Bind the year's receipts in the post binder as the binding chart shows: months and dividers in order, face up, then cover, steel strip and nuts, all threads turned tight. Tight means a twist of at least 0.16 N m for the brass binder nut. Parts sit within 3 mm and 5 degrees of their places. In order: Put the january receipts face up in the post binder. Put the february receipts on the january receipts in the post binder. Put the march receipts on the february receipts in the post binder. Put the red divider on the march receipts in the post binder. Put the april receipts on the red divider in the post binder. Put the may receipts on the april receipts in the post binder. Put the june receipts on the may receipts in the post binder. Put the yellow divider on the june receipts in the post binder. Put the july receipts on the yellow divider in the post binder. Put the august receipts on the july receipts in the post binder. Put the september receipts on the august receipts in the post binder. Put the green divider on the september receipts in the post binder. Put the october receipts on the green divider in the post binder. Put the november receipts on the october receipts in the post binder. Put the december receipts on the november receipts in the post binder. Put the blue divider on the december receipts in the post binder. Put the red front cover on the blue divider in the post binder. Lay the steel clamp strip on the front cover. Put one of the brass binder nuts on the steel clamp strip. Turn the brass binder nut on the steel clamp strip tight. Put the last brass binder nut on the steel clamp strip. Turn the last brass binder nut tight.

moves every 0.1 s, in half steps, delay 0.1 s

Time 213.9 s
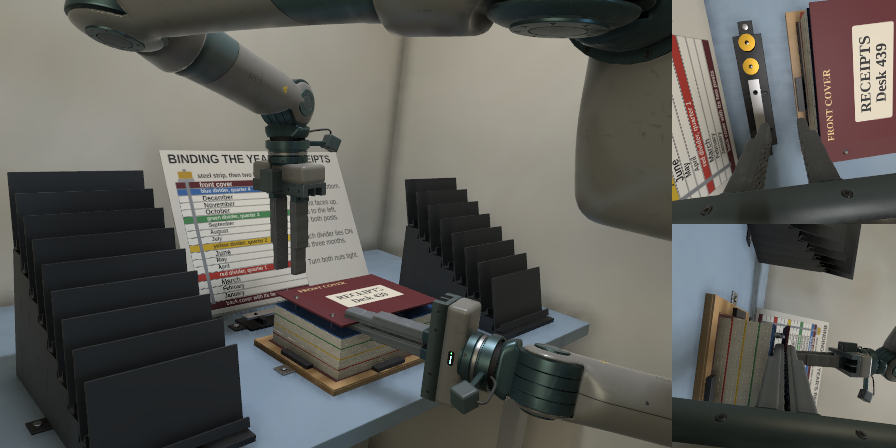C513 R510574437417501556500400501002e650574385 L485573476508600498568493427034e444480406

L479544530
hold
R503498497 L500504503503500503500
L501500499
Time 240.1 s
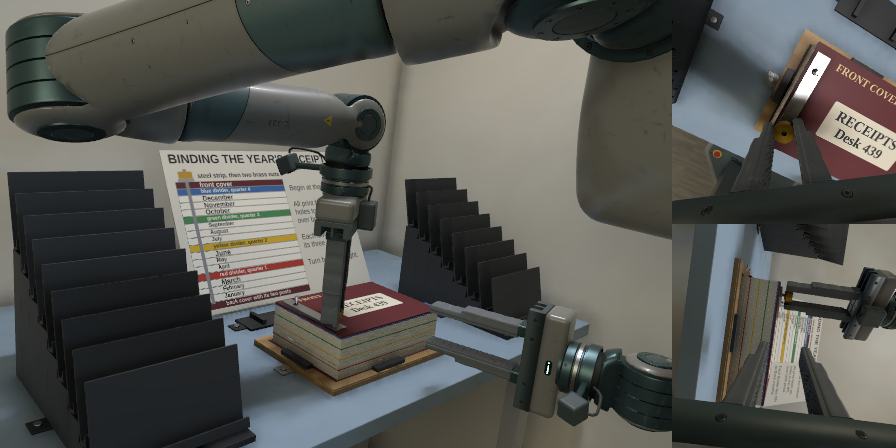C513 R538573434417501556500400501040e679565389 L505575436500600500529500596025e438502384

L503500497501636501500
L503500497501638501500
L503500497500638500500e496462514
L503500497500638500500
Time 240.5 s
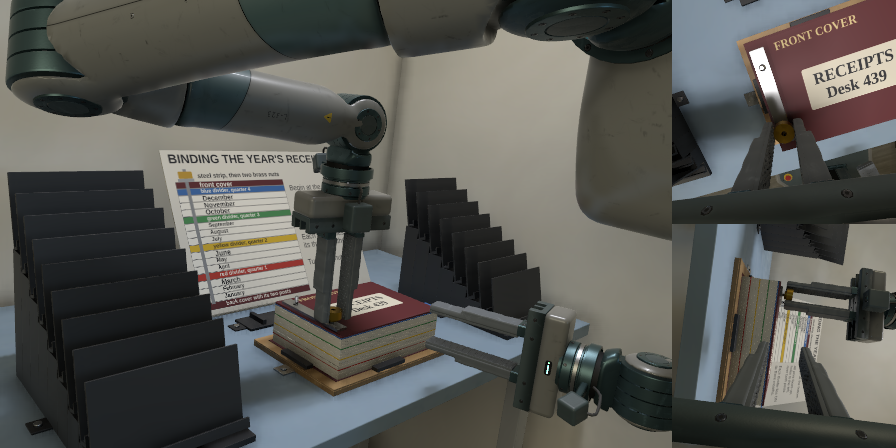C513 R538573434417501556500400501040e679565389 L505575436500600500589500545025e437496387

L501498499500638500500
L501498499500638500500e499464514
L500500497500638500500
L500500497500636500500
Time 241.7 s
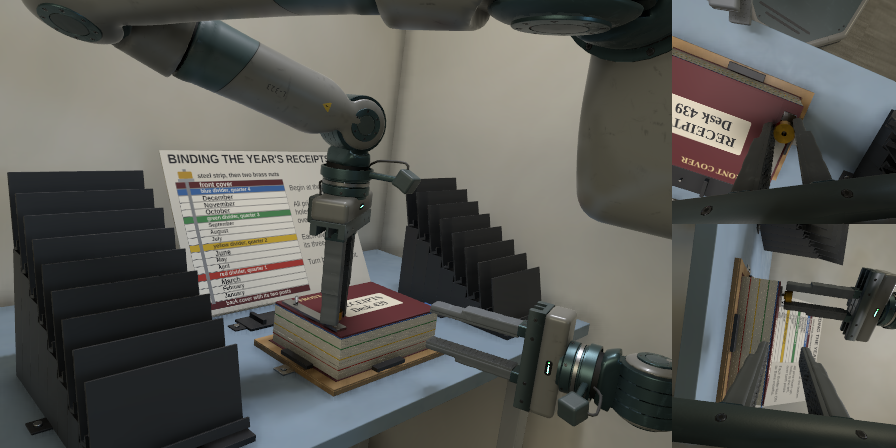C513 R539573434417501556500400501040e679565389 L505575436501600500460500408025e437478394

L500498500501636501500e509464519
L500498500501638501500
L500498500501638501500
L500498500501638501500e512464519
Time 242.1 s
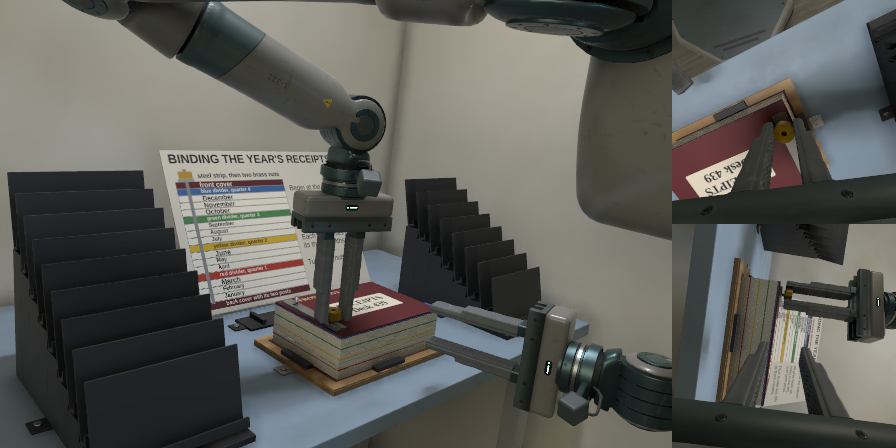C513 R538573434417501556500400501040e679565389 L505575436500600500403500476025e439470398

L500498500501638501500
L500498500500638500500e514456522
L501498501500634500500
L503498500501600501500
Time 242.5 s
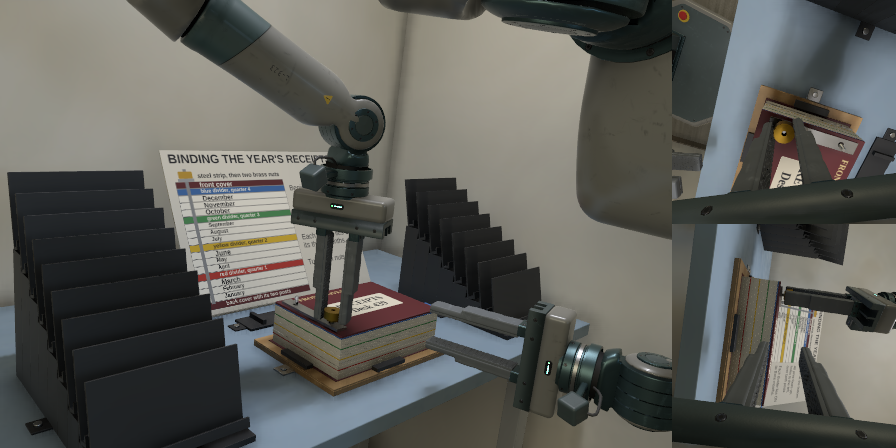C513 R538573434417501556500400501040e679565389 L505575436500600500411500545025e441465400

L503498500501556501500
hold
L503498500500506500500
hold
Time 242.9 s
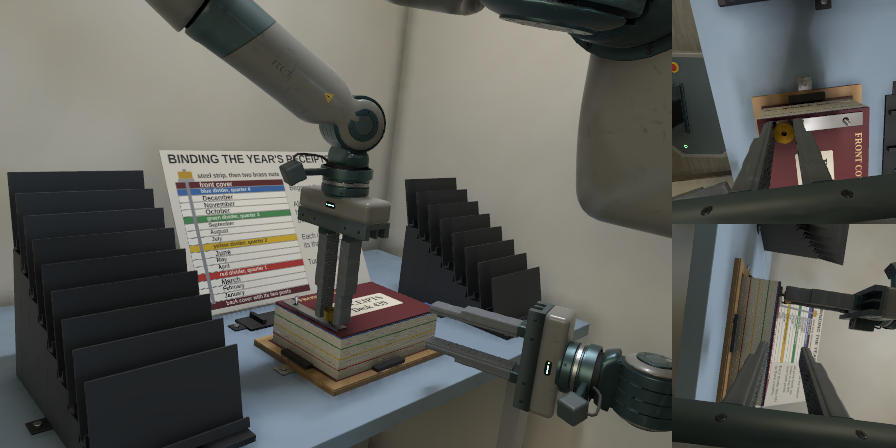C513 R538573434417501556500400501040e679565389 L505575436500600500431500573025e442461402

hold
hold
L503498500500500500510
hold
hold
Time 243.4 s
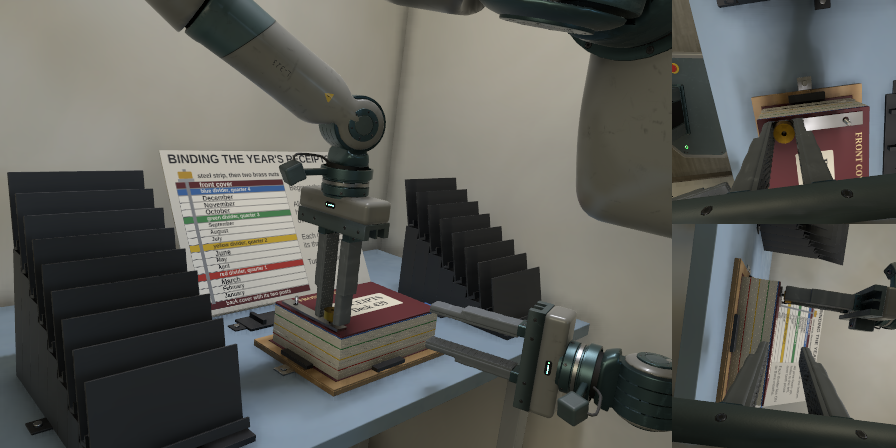C513 R538573434417501556500400501040e679565389 L505575436500600500432500573035e442461403

hold
L500500497500484500500
L500500497500442500500
L501498499500400500500e489526485
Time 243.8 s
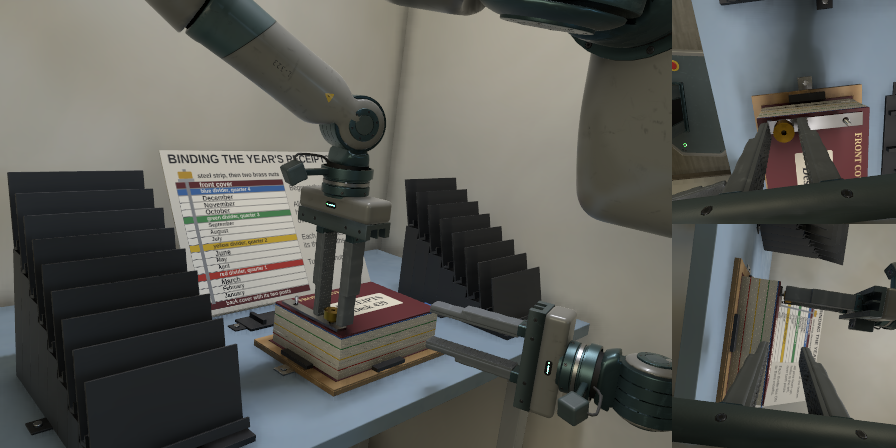C513 R539573434417501556500400501040e679565389 L505575436500600500428500569035e442461403

L501498499500374500500
L501498499500364500500
L501500499500362500500e487538479
L501500499500360500500
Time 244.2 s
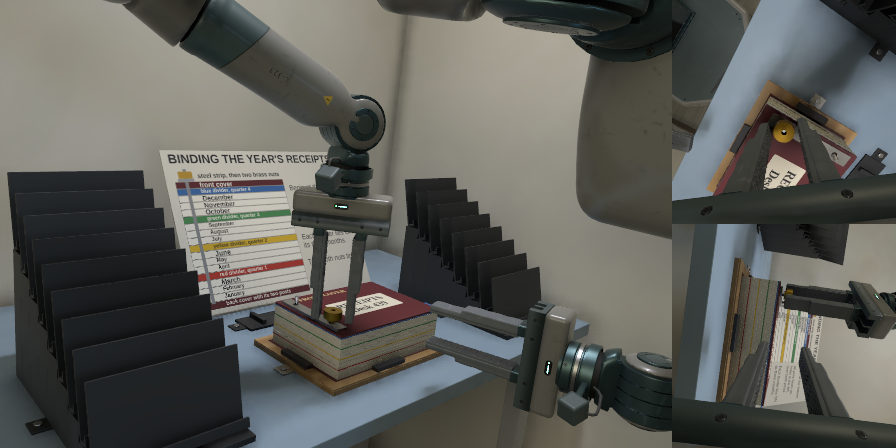C513 R539573434417501556500400501040e679565389 L505575436500600500400500504035e440467399

L501498499500362500500
L501498499500362500500e494536484
L501498499500362500500
L501500499500362500500
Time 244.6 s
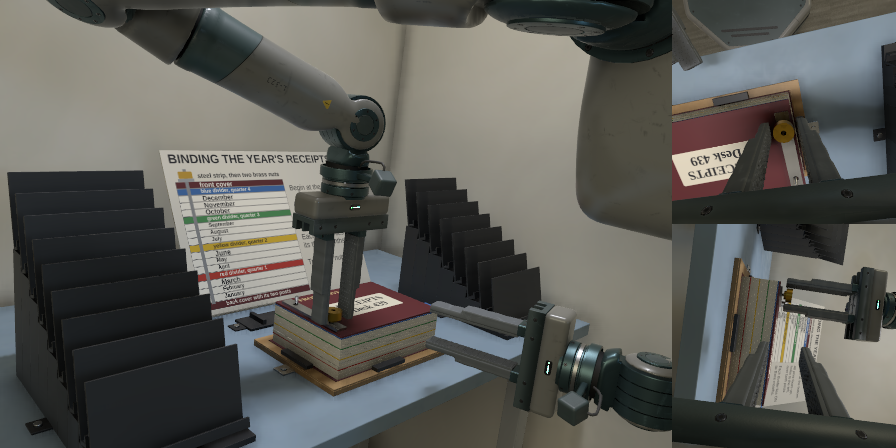C513 R538573434417501556500400501040e679565389 L505575436500600500437500423035e438475396

L501500499500360500500e495540483
L501498499500360500500
L503498500500362500500e496532487
L501500499500362500500
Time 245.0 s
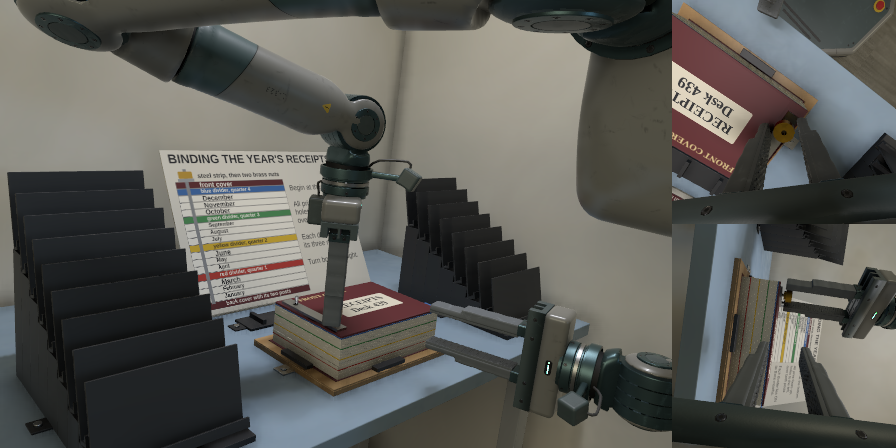C513 R538573434417501556500400501040e679565389 L505575436500600500504500400035e437480393

L501498499500362500500
L501498499500362500500e498532486
L501498499500362500500
L501500499500362500500
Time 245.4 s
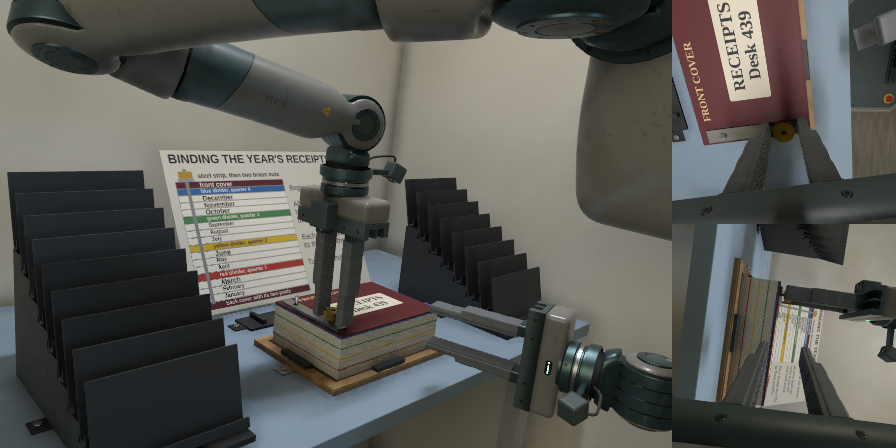C513 R538573434417501556500400501040e679565389 L505575436501600500575499434035e437486390

L501498499500360500500
L501498499500360500500e504538486
L501498499500362500500
L501500499499362501500e503530492
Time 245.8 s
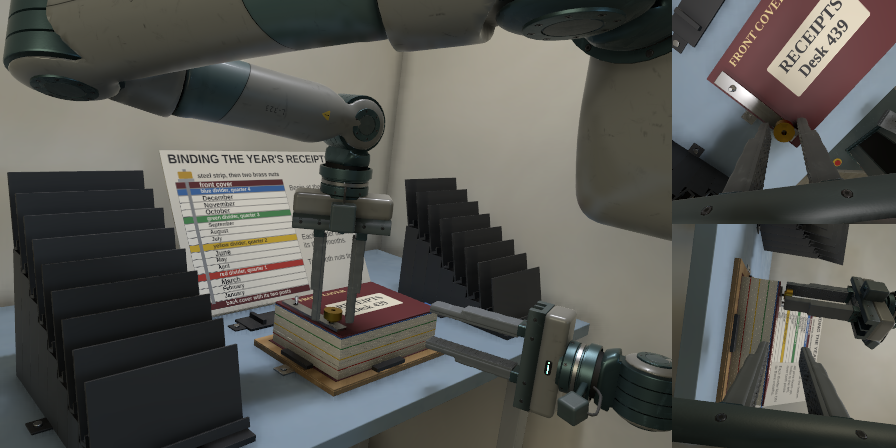C513 R538573434417501556500400501040e679565389 L505575436501600500599499511035e437492388

L503500500499362501500
L503500500499362501500
L501498501501362501500
L501498499501362501500e505534488
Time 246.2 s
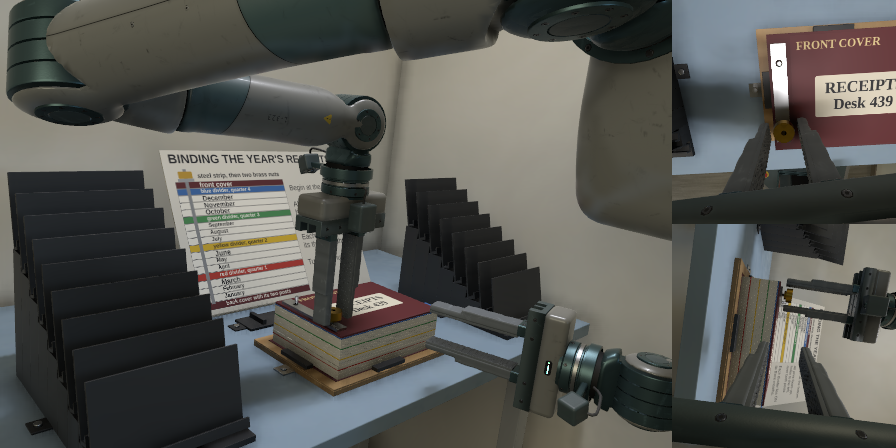C513 R538573434417501556500400501040e679565389 L505575436501600500560500580035e437498386

L500498497500362500500
L501498499500378500500
L501500499500420500500
hold
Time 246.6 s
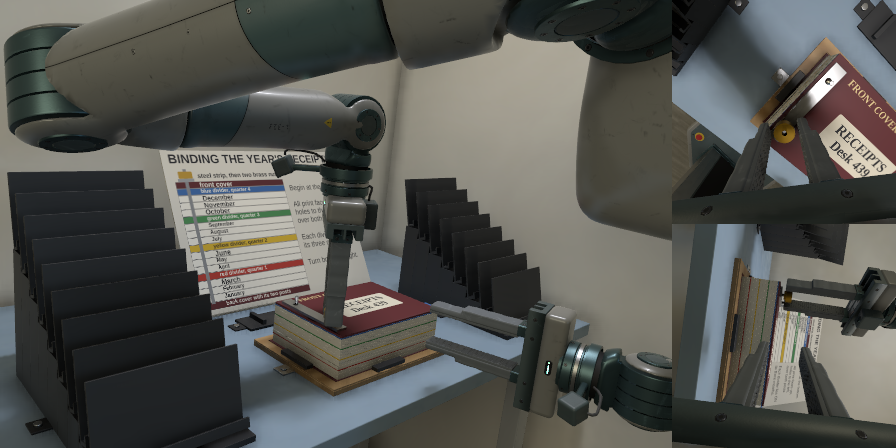C513 R538573434417501556500400501040e679565389 L505575436500600500488500599035e438504383

L503498500500488500500
L503498500
hold
L501498499500500500465
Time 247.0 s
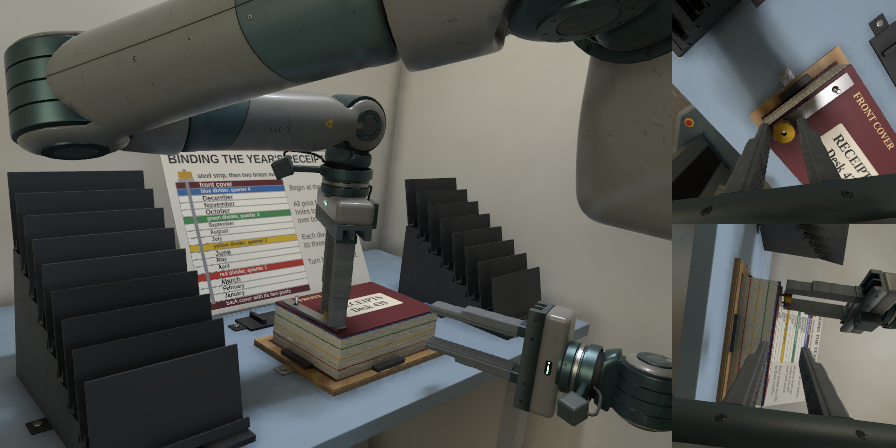C513 R538573434417501556500400501040e679565389 L505575436500600500478500597035e439506383

hold
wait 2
L501498499500504500500
L501498499500538500500e498484507
L501498499500582500500
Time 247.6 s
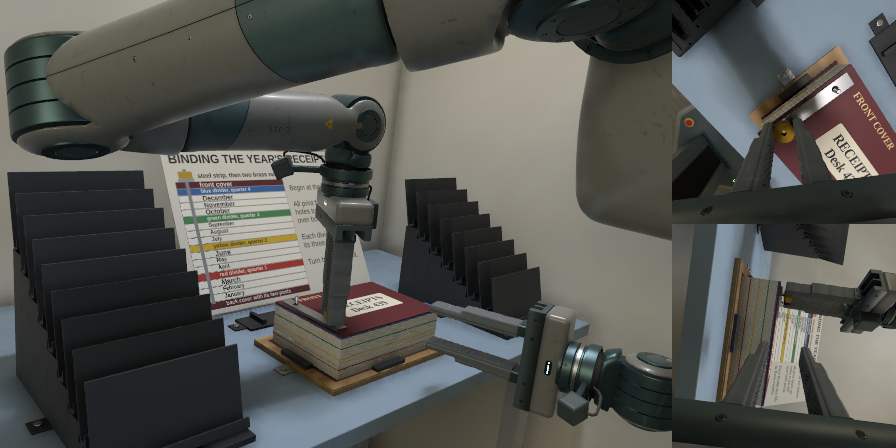C513 R538573434417501556500400501040e679565389 L505575436501600500478500598025e439506383

L501498499501616501500
L501498499501632501500e494462514
L501498499501636501500
L501498499500638500500
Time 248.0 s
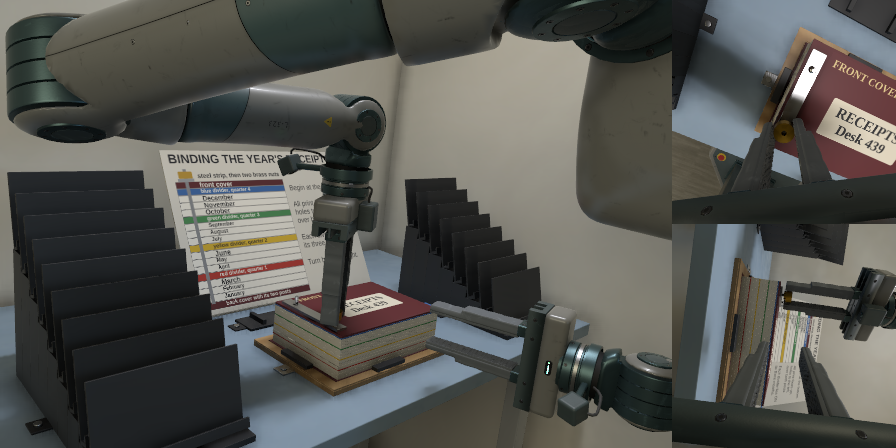C513 R538573434417501556500400501040e679565389 L505575436500600500535500594025e438501385

L501498499501638501500e496464514
L501498499501638501500
L501498499500640500500
L501498499500640500500e499464514
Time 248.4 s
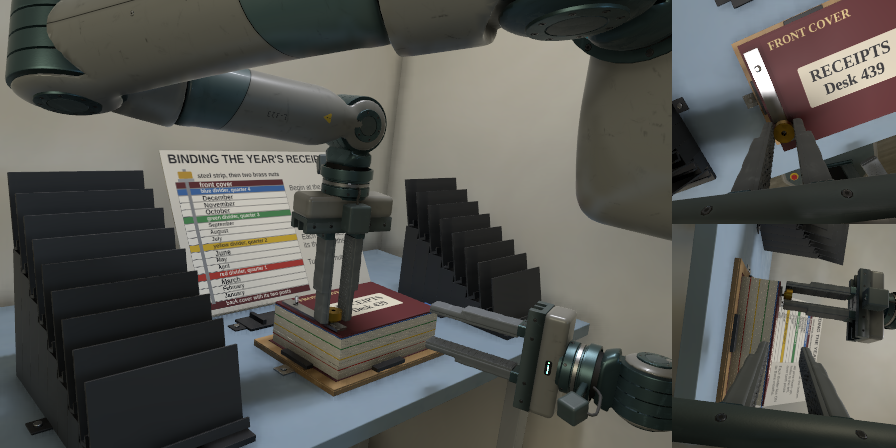C513 R538573434417501556500400501040e679565389 L505575436500600500592500539025e437495387

L501498499500640500500
L501498499500638500500e499458517
L501498499500638500500
L501498499500638500500
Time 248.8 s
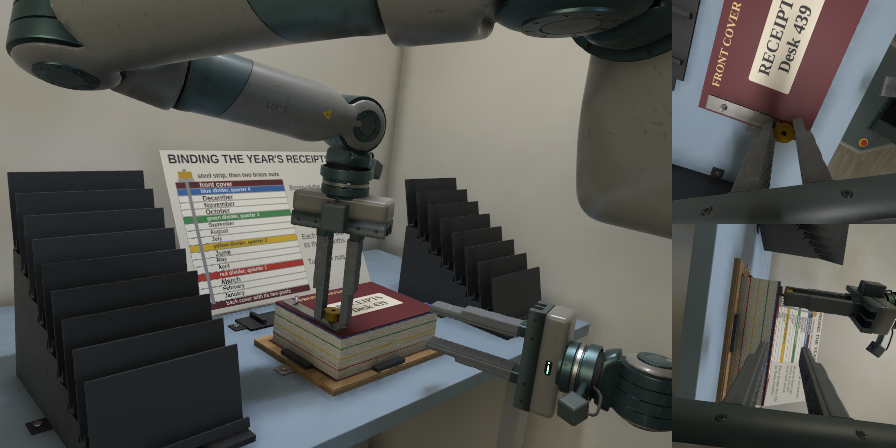C513 R538573434417501556500400501040e679565389 L505575436500600500591500459025e437489389

L501498499500638500500e502466514
L501498499500638500500
L501498499501640501500e506462519
L501498499500640500500
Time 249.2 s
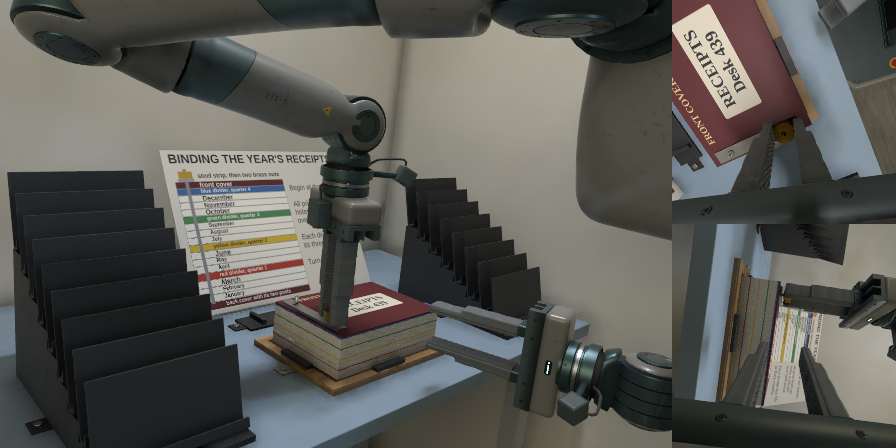C513 R538573434417501556500400501040e679565389 L505575436500600500532500405025e437483392

L501498499500640500500e505460517
L501498499500638500500
L501498499500638500500e506460519
L501498499500638500500
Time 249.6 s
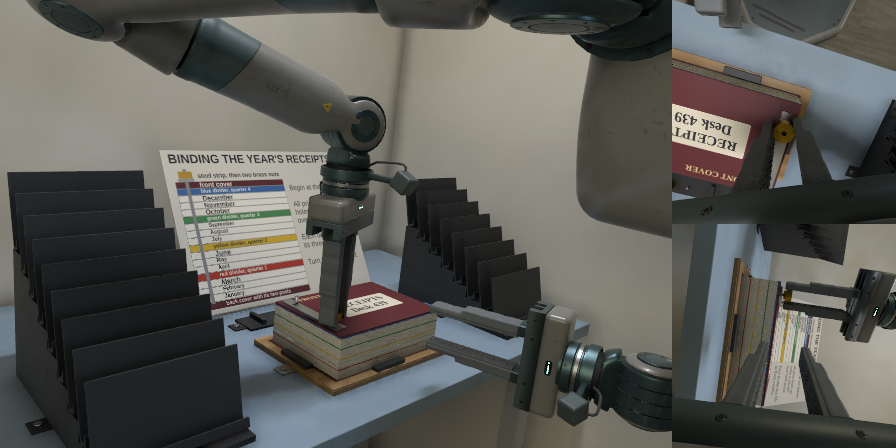C513 R538573434417501556500400501040e679565389 L505575436500600500452500412025e438476395

L501498499500638500500e509462519
L501498499500638500500
L501498499500640500500e513462521
L501498499500640500500
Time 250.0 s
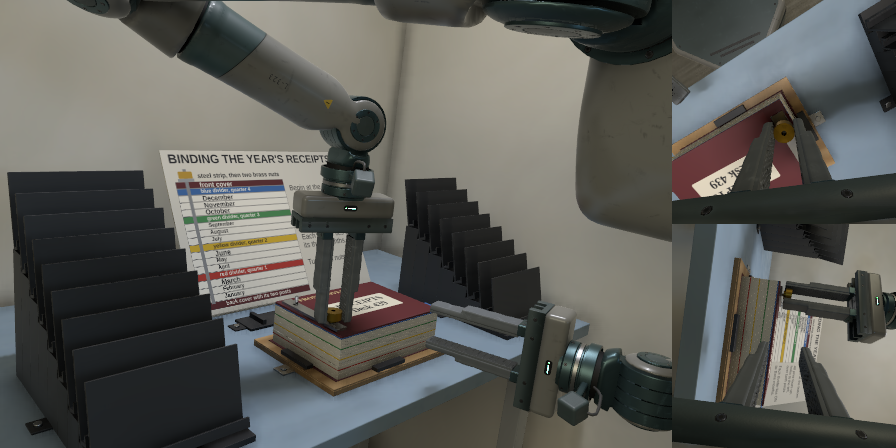C513 R538573434417501556500400501040e679565389 L505575436500600500403500475025e439470398

L501498499500640500500e513458521
L501498499500636500500
L501498499500602500500
hold
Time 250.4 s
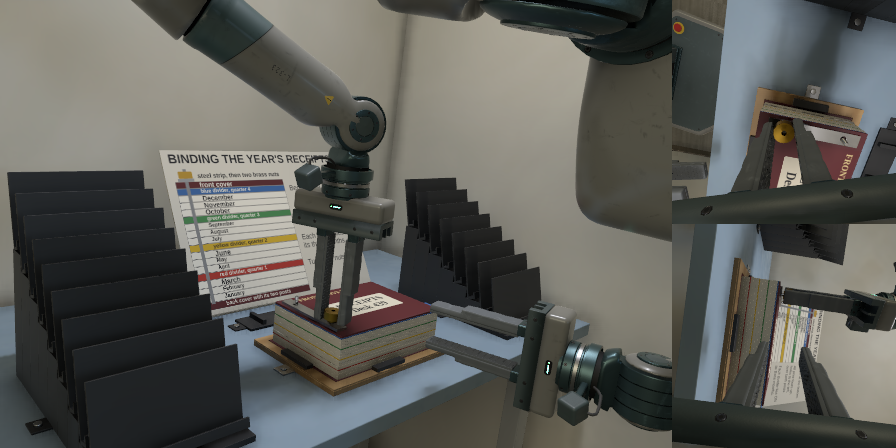C513 R538573434417501556500400501040e679565389 L505575436500600500416500554025e442463402

L501498499501522499500
hold
hold
L501498499500500500500
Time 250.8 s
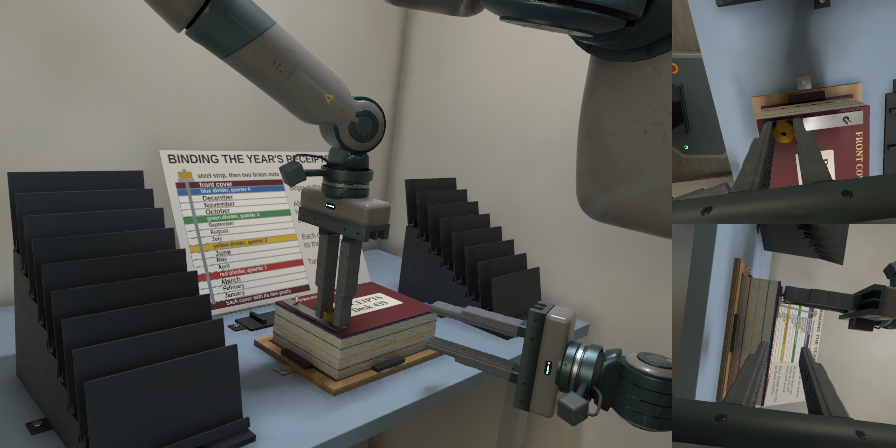C513 R538573434417501556500400501040e679565389 L505575436500600500432500573025e442462402

L501498499500500500510
hold
hold
hold
L501498499500482500500
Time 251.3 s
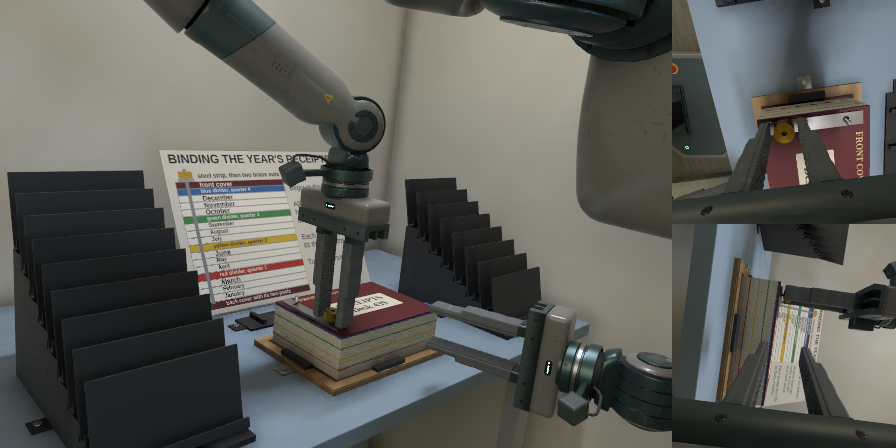C513 R539573434417501556500400501040e679565389 L505575436500600500432500573035e442462402

L501498499500440500500e495510494
L501498499500400500500
L501500499500374500500
L501500499500364500500e490540482
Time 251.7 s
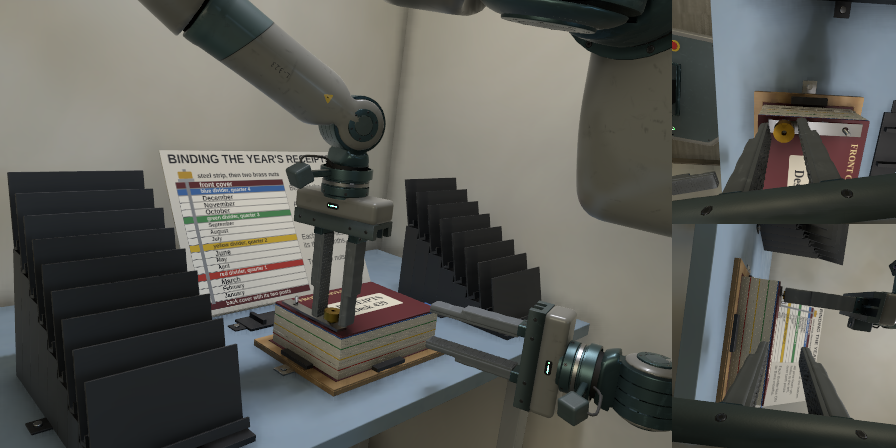C513 R539573434417501556500400501040e679564390 L505575436500600500410500543035e441465400

L501500499500362500500
L501498499500362500500
L501498499500362500500e488534481
L501498499500360500500
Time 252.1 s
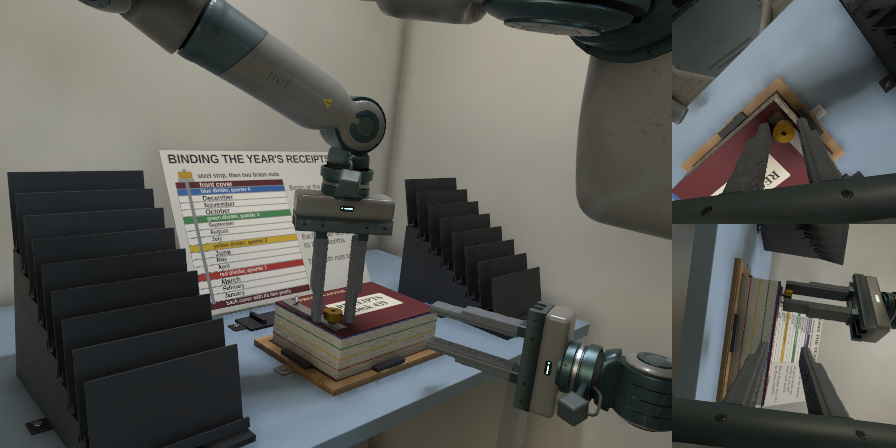C513 R538573434417501556500400501040e679565389 L505575436500600500403500474035e439470398

L501500499500360500500
L503498500500362500500e492538483
L501498499500362500500
L500498500500362500500e497536484
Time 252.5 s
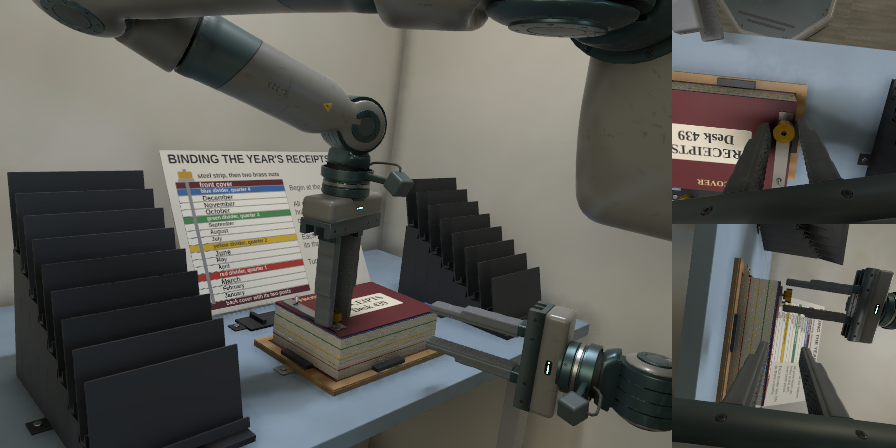C513 R538573434417501556500400501040e679565389 L505575436500600500454500411035e438477395

L501500499500362500500
L501500499500362500500e495536483
L501498499500362500500
L501498499501360501500e497534484
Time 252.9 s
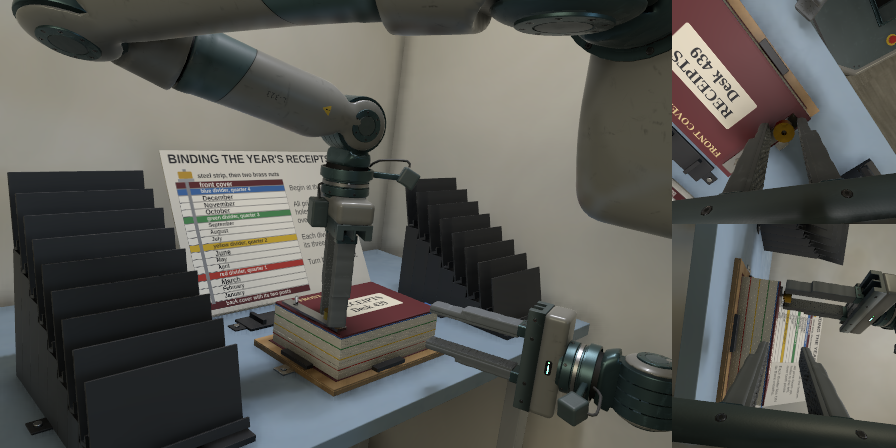C513 R538573434417501556500400501040e679565389 L505575436500600500533500406035e437483392

L501498499501360501500
L503500500501362501500e499532487
L503500500500362500500
L503498500500362500500
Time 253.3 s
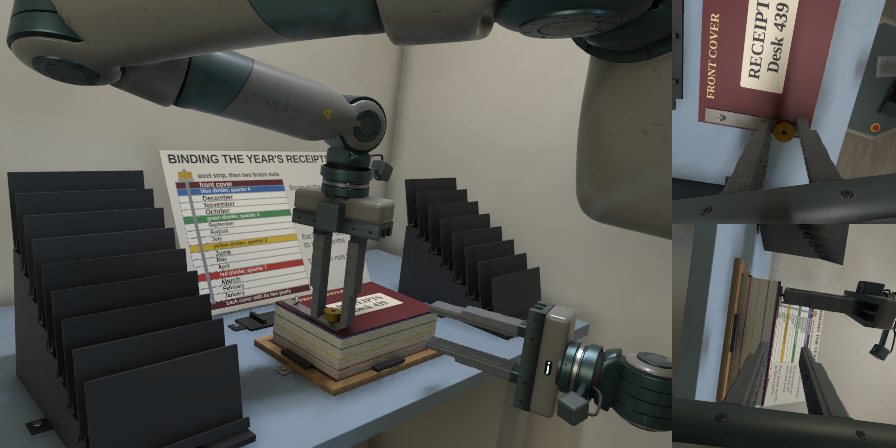C513 R538573434417501556500400501040e679565389 L505575436500600500592500460035e437489389

L501498499500362500500e501534486
L501498499500362500500
L501498499500362500500
L501500499500360500500e504534486
